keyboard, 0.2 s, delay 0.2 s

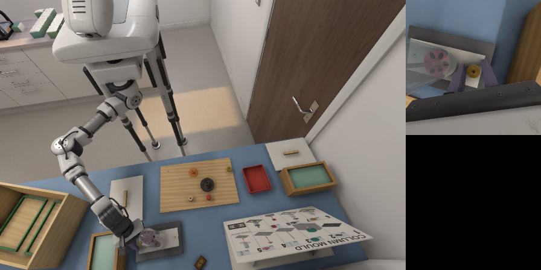R -308 892 42, 25 90 -35, -82 0 -57, 31. Base. Camera 932, -5 83 55, 100 5 0

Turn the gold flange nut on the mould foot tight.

> a11 s1
